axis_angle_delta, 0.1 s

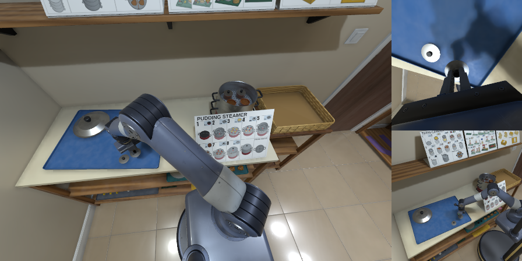R 418 446 874, 0 0 -100, 59 -81 0, 14. Base. Head -6 54. Camera 13 148 1592, 58 -6 -81, -10 -99 0

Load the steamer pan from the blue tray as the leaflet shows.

position: 1.9 -3.5 2.4; rotation: -0.02 0.01 -1.00 3.0; gripper: 0.0
base: 0.0 0.0 0.0
head: 0.1 0.0
